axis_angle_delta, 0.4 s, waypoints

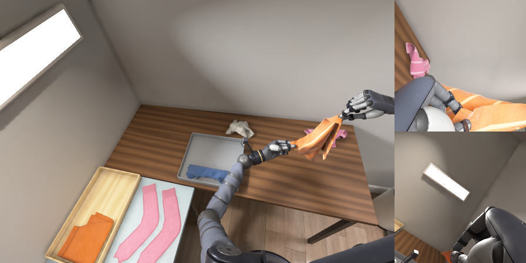R 579 -105 424, -2 75 -66, 2 66 75, 0, tips 15 40 123, 17 53 124, 7 45 63, -10 43 56, -22 42 51. L 582 2 219, -16 -86 48, -88 35 33, 0, tips 17 -40 123, 17 -54 124, 6 -45 63, -10 -43 56, -22 -42 51. Base. Camera 54 213 972, 58 24 -78, 21 -97 -14

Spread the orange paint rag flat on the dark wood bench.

right position: 0.6 -1.7 -0.6; rotation: -0.43 -0.57 0.70 1.0; thumb: 0.4 2.7 -1.3; index: 0.5 -2.5 -1.3; middle: 0.0 0.0 0.0; ring: 0.0 -0.1 0.1; little: 0.1 -0.1 0.0
left position: 0.7 0.8 1.2; rotation: 0.53 -0.85 0.04 15.5; gripper: 0.0; thumb: 0.1 -2.6 -1.2; index: 0.5 2.6 -1.4; middle: 0.0 0.0 0.0; ring: 0.0 0.0 0.0; little: 0.0 0.0 0.0
base: 0.0 0.0 0.0
